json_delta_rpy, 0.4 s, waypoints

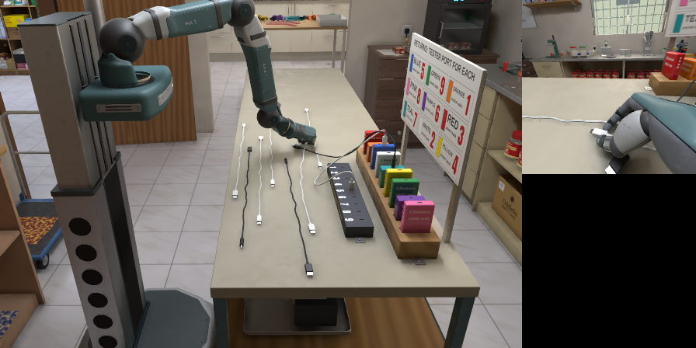R 585 330 13, 15 66 -74, 97 -22 0, 2, tips 16 35 123, 16 59 125, 7 44 65. Base. Camera 415 -1160 639, 0 89 -45, 100 -1 -1

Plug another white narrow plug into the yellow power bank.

{"arm": {"position": {"x": 2.5, "y": 16.7, "z": -5.0}, "rotation": {"roll": 17.2, "pitch": -4.2, "yaw": -6.6}, "grip": 0.00, "thumb": {"thumb_x": -0.7, "thumb_y": 2.2, "thumb_z": -0.2}, "index": {"index_x": 0.6, "index_y": -3.3, "index_z": -1.3}, "middle": {"middle_x": 0.0, "middle_y": 0.1, "middle_z": 0.0}}}
